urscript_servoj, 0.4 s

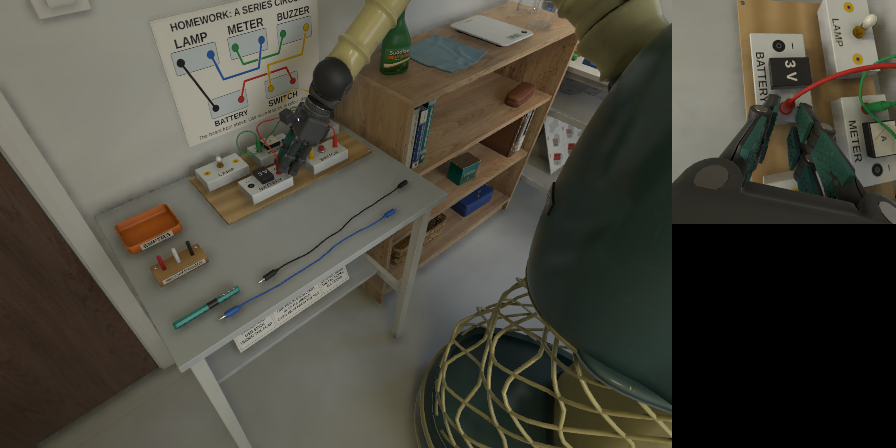R joints 124 33 37 115 -102 -26 44, 753 -94 61, 39 32 -86, 66 -75 2, 21. Torso joints 522. Base. Camera 344 580 647, 27 -64 -72, -92 -38 0
servoj([2.1604, 0.5839, 0.6529, 2.0110, -1.7768, -0.4488, 0.7693])
rq_move(208)
set_torso([0.522])
set_base([0.000, 0.000, 0.0000])

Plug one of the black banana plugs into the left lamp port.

servoj([2.2704, 0.6266, 0.6471, 2.0580, -1.6023, -0.4914, 0.6292])
set_base([0.000, 0.000, -0.0003])
